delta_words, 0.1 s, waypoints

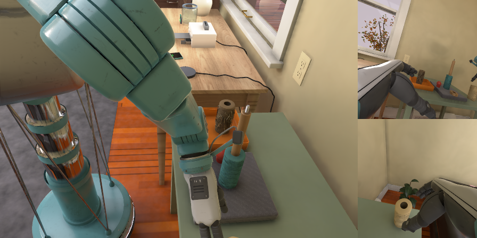R 108 495 246, 42 90 -8, -18 0 -98, 78, tips 15 0 125, 21 93 126, 4 94 126. L -203 518 828, 48 36 -80, -86 36 -36, 96, tips 15 12 123, 21 -106 124, 4 -106 125. Base. Camera 674, 3 64 76, 100 -4 0

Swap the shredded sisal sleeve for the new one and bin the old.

R right 4 down 1 near 9 cw 2 open 1t500500500i500500500m499500500 L right 0 B500500500
